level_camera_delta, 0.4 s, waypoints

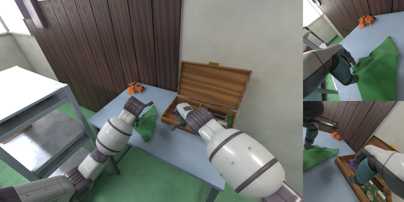R 116 565 539, -3 95 30, -5 -31 95, 34, tips 21 31 153, 30 85 154, 6 85 154. L -165 662 640, 2 100 2, 60 0 -80, 39, tips 21 -28 153, 30 -87 155, 6 -88 155. Base. Camera 1554, -5 61 79, 100 8 0

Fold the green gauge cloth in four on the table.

R500500500500500500501t500500500 L500521499501501500499t500500500i500500500m500500500 B500500500
